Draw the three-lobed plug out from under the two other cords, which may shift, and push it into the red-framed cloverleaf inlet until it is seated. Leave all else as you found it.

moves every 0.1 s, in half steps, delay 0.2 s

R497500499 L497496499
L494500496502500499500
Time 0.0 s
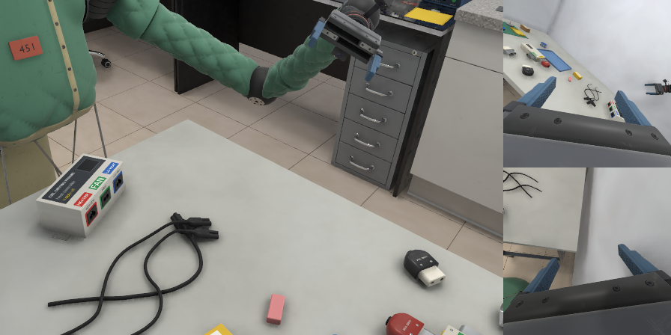C535 R341577368543573447463461416110e429498433 L548582463470507405411462525110e519660597

L487502490506498499490
L474506481514496498500
L458512468521494498480
R496498500 L445518458527494497500
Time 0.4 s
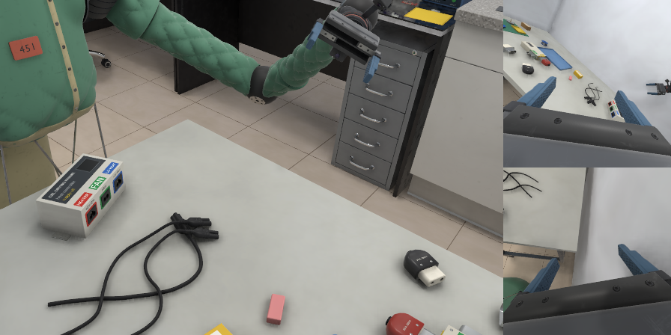C535 R341577368543573447463461416110e429498433 L546583460471512405411461522104e520658598

L438522453533492497490
L435522450538490497500
L432524449538490497491e529450455
L432524449536492498500
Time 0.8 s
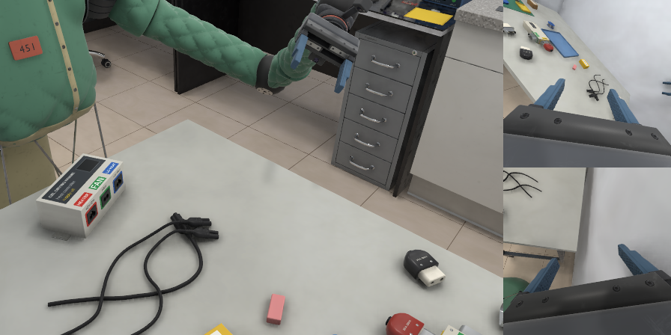C535 R341577368543573447463461416110e429498433 L534588450477535409409459507080e526647596

L435524450536492498490
L434522452537490495500
L432524453537490495491
L435524454538492497500
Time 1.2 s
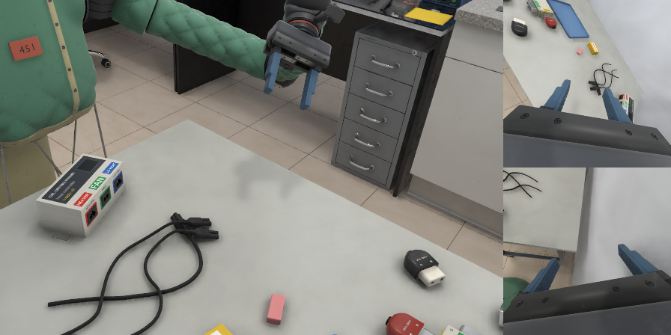C535 R341577368543573447463461416110e429498433 L520594439484558420408461490061e531636583

L437526455538492497493
L437528455538490497500
L436530458536490498493
L440532461535492496500
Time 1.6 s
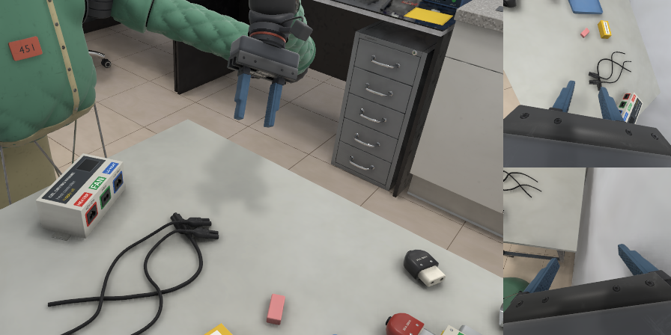C535 R341577368543573447463461416110e429498433 L505601427491580441409469472038e534625565

L440534461537492495496
L443538464536492498500
L444544465536490498500
L450550469536490498500e488438431
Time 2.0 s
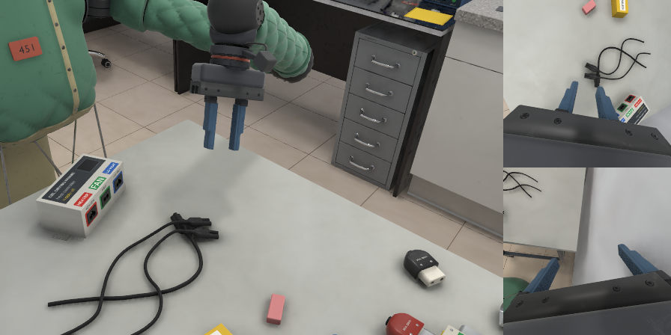C535 R340577368543573447463461416110e429498433 L492610418496593465411480459034e532616545

R500496504 L451556473538492497500e492410440
L461554480533492497500e487422445
L464552483529492496500e481446445
Re512514503 L472540486522494499500e483462455
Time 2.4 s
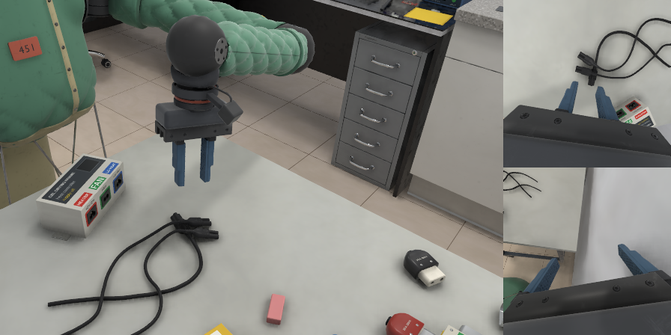C535 R340577368543573447463461416110e429497433 L483623412499600490414495450034e529601531

L482522493513496501500e486478467
Re512516508 L493510499506498499500e493488483
L496498500502500499500
hold
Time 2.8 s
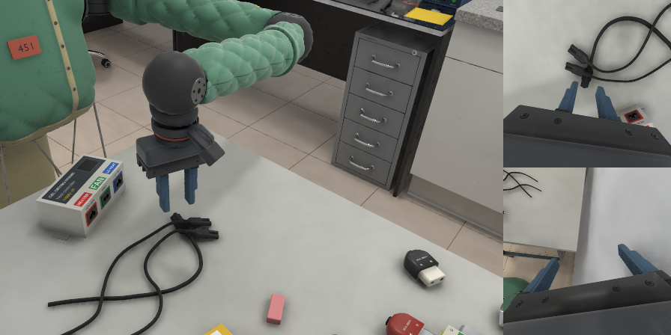C535 R341578368543573447463461416110e429496433 L480628410500600500415500447034e527593525

hold
hold
hold
hold
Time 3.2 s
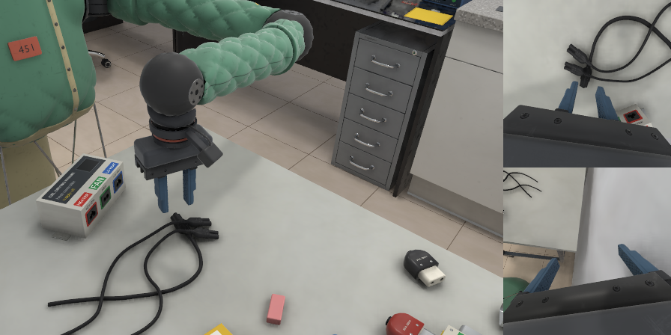C535 R340577368543573447463461416110e429497433 L479628410500600500415500447034e527593524

L501494506
hold
hold
hold
hold
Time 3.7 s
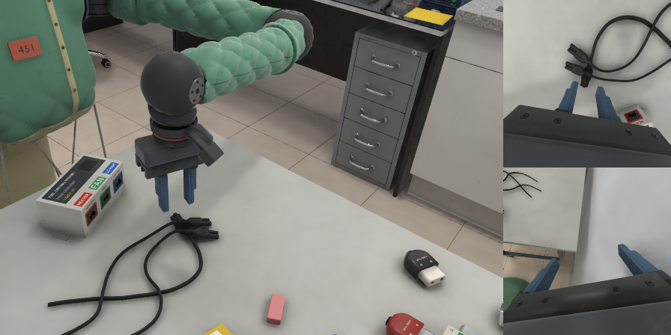C535 R341577368543573447463461416110e429497433 L480628410500600500415500447034e527593525

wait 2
L499510507
L498526512500502500500
L499542509
L502546504
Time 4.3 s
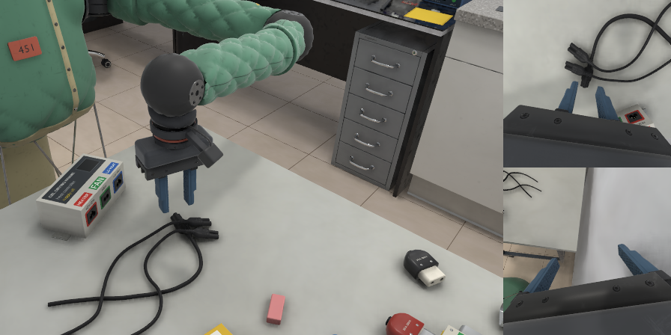C535 R340577368543573447463461416110e429497433 L480631411500600500415500448034e527595526

L507536491
L511518480
L511506480
L508500488
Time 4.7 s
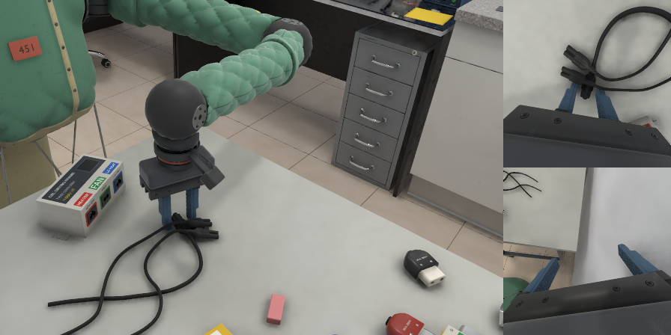C535 R341577368543573447463461416110e429497433 L481639409500600500415500448034e527599525

L505496496
hold
hold
hold
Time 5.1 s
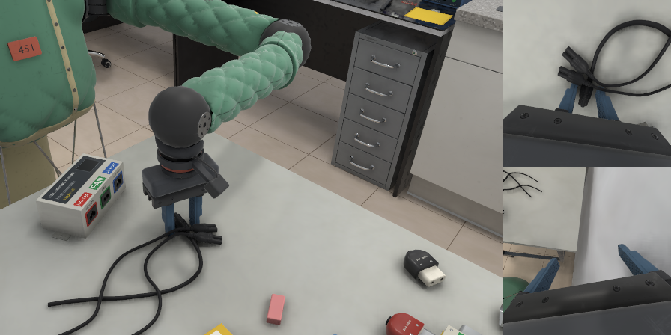C535 R341577368543573447463461416110e429497433 L482639407500600500415500448034e526599524

hold
L499498503499500498466
hold
hold
hold
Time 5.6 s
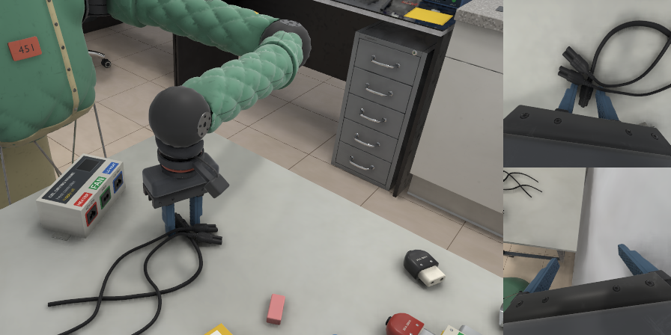C535 R340577368543573447463461416110e429497433 L482639407500600500415500448026e526599524

hold
hold
hold
hold
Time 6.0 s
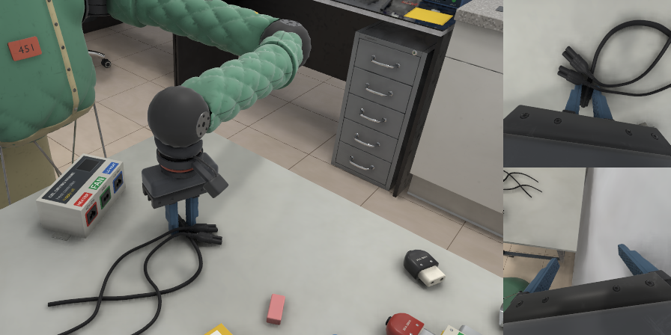C535 R340577368543573447463461416110e429497433 L482639407500600500415500448021e526599524

L497494508503500503500
L493490518509498507500
L481490537516496511500e500498500
L470492552521494513500e505472507
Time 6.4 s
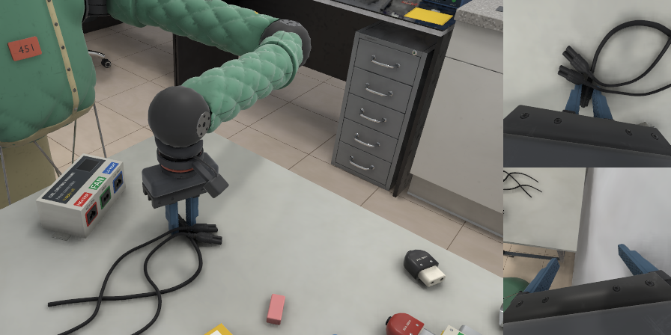C535 R341577368543573447463461416110e429497433 L482639408499600502415500448021e526599524

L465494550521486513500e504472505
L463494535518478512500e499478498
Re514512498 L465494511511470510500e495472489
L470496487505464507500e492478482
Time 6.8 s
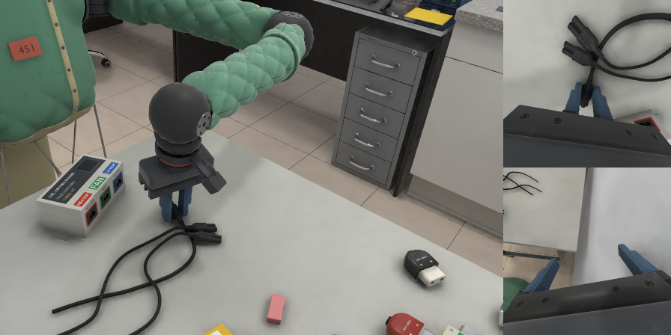C535 R340577368543573447463461416110e429496433 L476638417489598515419500441021e527593526

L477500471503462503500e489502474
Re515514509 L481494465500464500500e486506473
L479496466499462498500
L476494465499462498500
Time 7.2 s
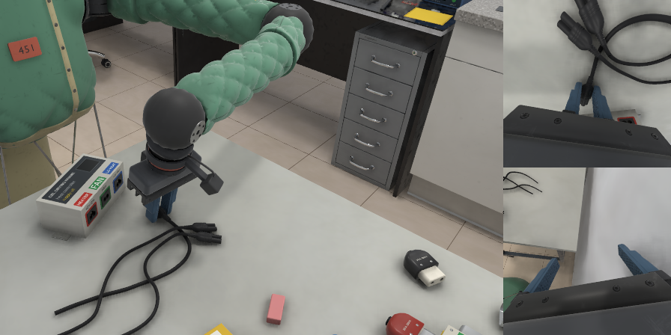C535 R340577368543573447463461416110e429498434 L470638413481597515438500422021e525589522

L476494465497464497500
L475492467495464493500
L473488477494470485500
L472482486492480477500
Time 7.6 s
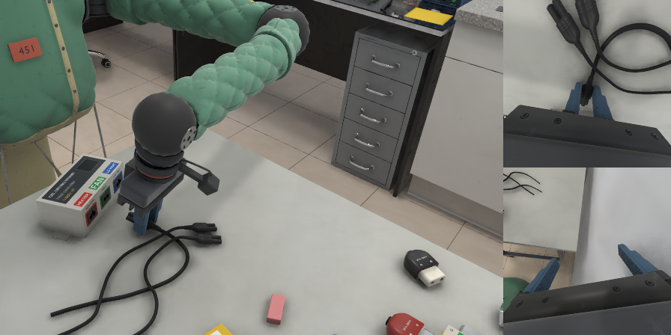C535 R340577368543573447463461416110e429498434 L464637404481598508465500406021e523588516

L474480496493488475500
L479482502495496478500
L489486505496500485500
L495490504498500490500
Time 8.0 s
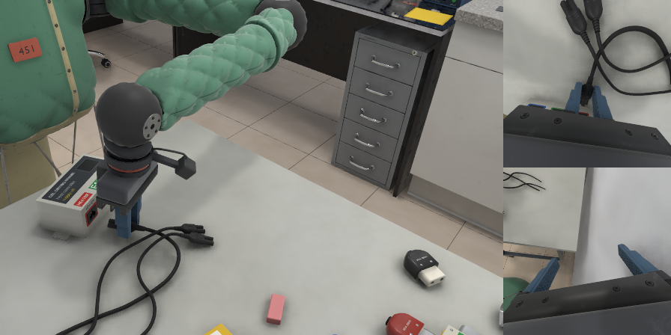C535 R340577368543573447463461416110e429498434 L460635402495600502475501403021e520579512

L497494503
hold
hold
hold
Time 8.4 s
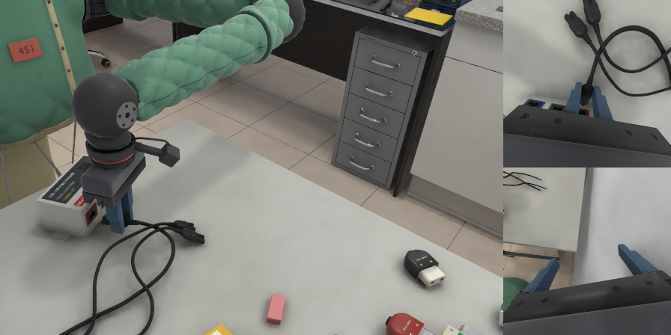C535 R341577368543573447463461416110e429498434 L458633402501600501475502403021e519577511

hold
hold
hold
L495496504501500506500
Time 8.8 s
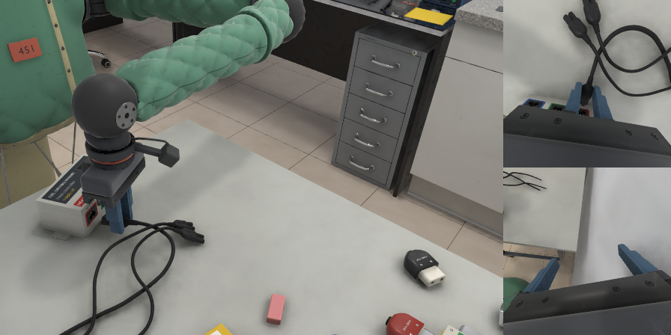C535 R340577368543573447463461416110e429498434 L458633402501600501475502403021e519577511

L490496507504500514500
L486496508506498519500
L482496508506498519500
L482498508504500514500
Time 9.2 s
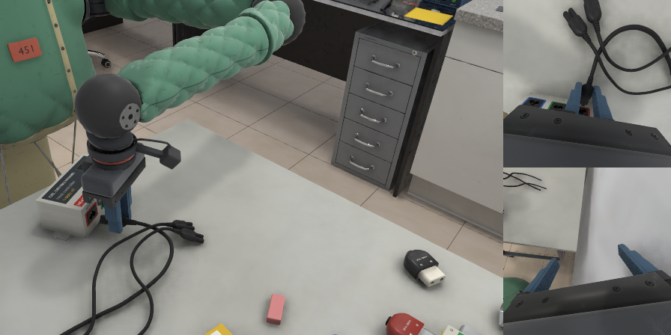C535 R340577368543573447463461416110e429498434 L457633403494600503475502403021e520580512

L485498506
L487496506
L489496505
L493496505
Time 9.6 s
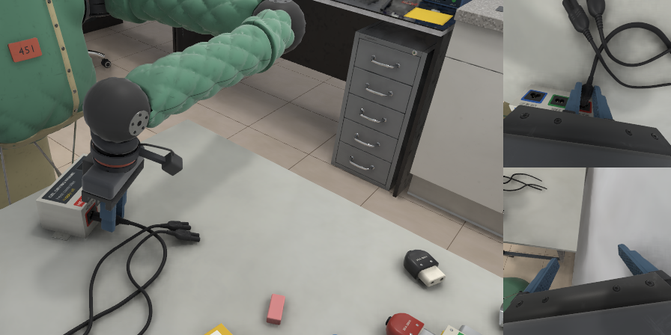C535 R340577368543573447463461416110e429498434 L453633404486599505475502403021e520583512

hold
hold
L493496505
L490496507
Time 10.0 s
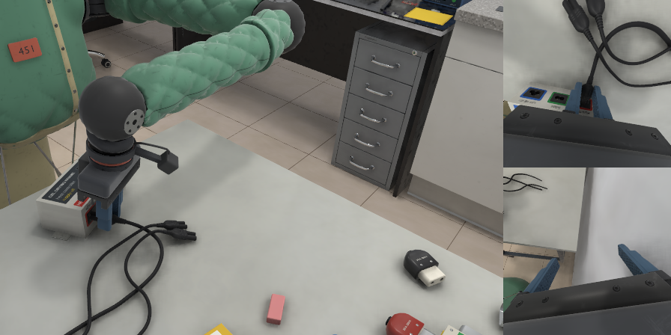C535 R340577368543573447463461416110e429498434 L453633404486599505475502403021e520583512

L485496506
L483496507
L483496507
L482496508
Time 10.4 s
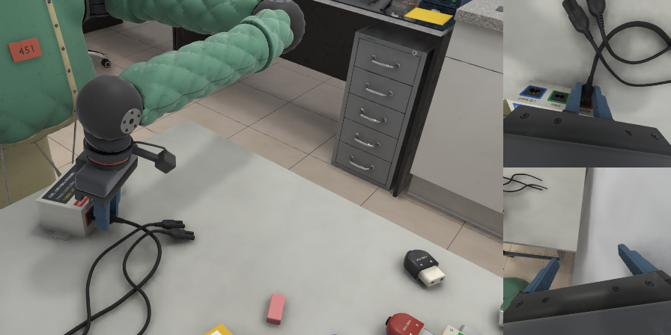C535 R341577368543573447463461416110e429498434 L451633404487599505476502403021e520582511

L482498508
L482498508
hold
hold
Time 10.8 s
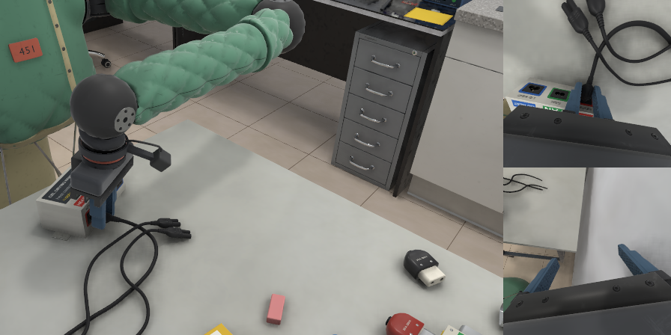C535 R341577368543573447463461416110e429498434 L450633405487599505476502403021e519582511

L493498505
L497498503
L500496504
L502496504
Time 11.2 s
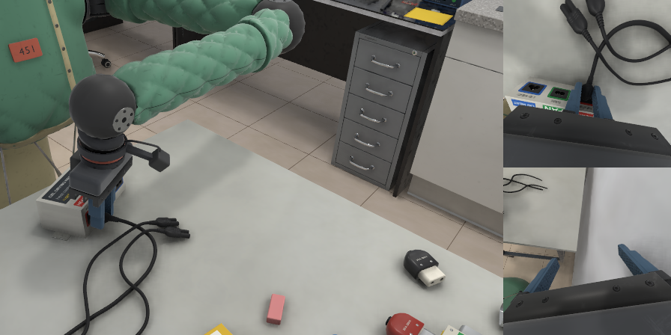C535 R340577368543573447463461416110e429498434 L450633405487599505475502403021e519582511

hold
L501496502
R499496503
hold
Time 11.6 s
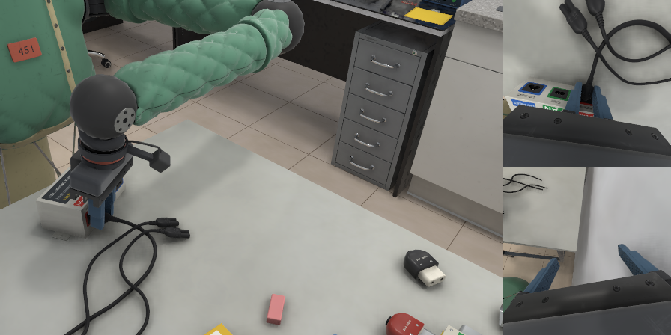C535 R340577368543573447463461416110e429498434 L450633405486599505475502403021e519583511

L501496502500500500517
hold
L503496503
hold
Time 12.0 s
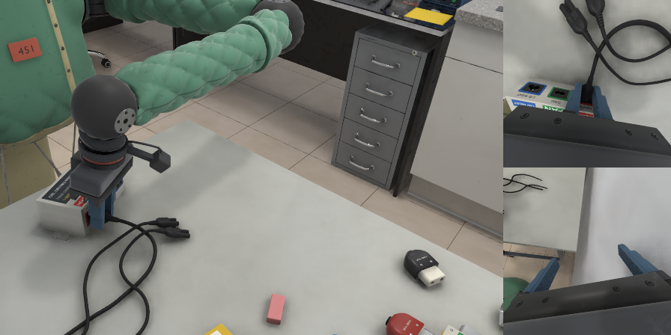C535 R340577368543573447463461416110e429498434 L450633405486599506475502403029e519583511

R499498503 L499496503
L498486501
L501474502
L505452502497500499500
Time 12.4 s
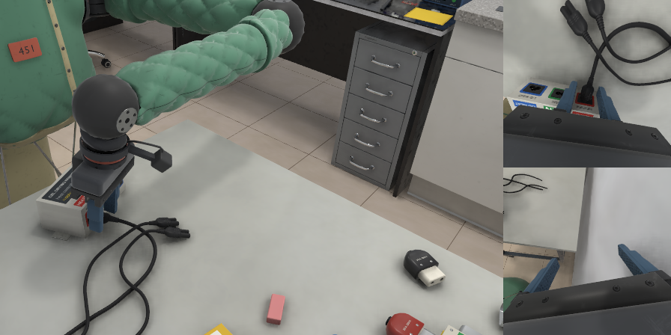C535 R340577368543573447463461416110e429498434 L450632405486599506475502403038e519582511

R500496504 L505436502493500499500
L502432504483500496500
L499438507473500494500
L497448508468500492500
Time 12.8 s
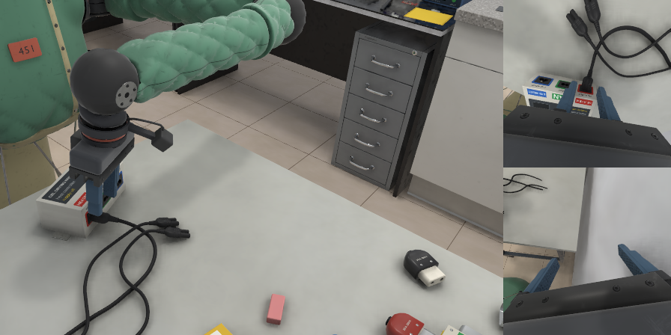C535 R340577368543573447463461416110e429498434 L451619405488599497475494403038e520576514

L495458509468500492500
L494462507468500492500
L494466507471500493500
L494474507478500494500
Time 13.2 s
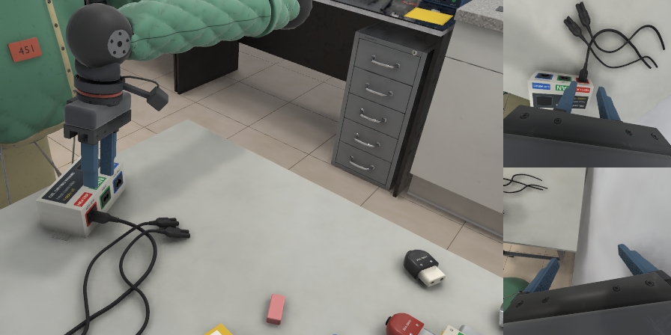C535 R340577368543573447463461416110e429498434 L450612406494597477474476406038e524571522

R499496503 L496482506486500497500
hold
hold
hold
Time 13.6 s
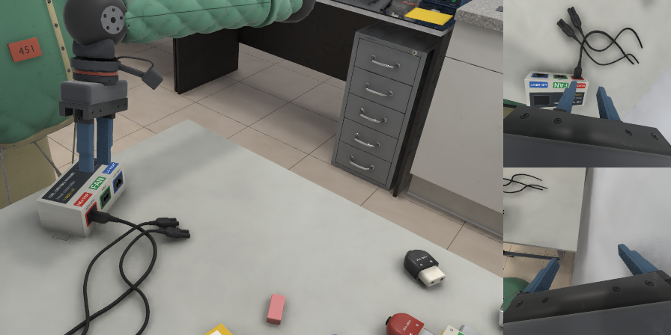C535 R340577368543573447463461416110e429498433 L450608407497594465474466410038e526570525

L499496503
hold
hold
hold
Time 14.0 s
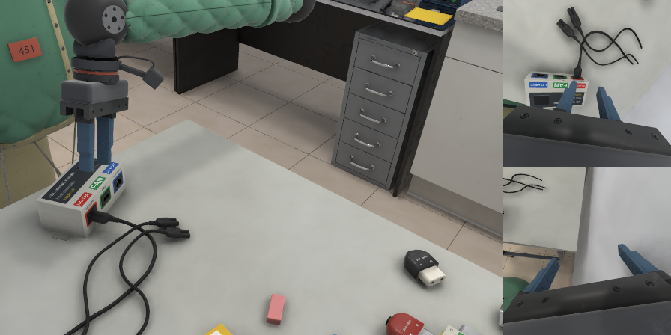C535 R341577368543573447463461416110e429498434 L450608407497594466474466410038e526570525

hold
hold
hold
hold
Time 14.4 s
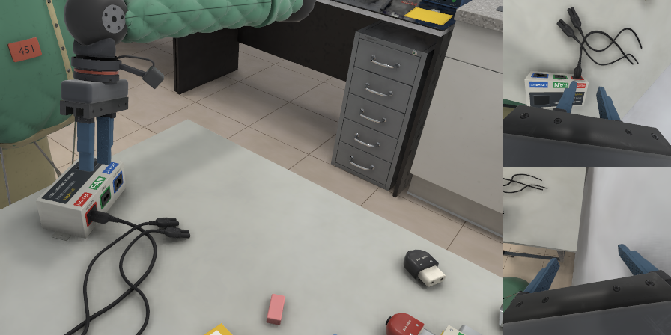C535 R341577368543573447463461416110e429498434 L450608407497594466474466410038e526570525

done
